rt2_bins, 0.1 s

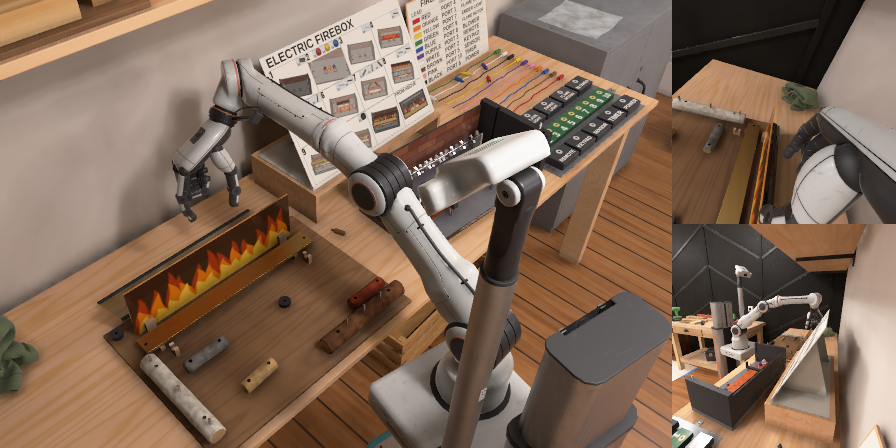R 638 305 229, -28 1 -96, 6 100 -1, 51, tips 22 17 176, 21 116 178, 9 62 106, -14 57 94, -30 56 85. Base. Camera -438 666 1199, 61 -40 -68, -54 -84 0

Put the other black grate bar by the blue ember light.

0 130 133 124 127 127 138 160 128 128 128 128 128 128 128 128 128 128 128 128 128 128 128 128 128 128
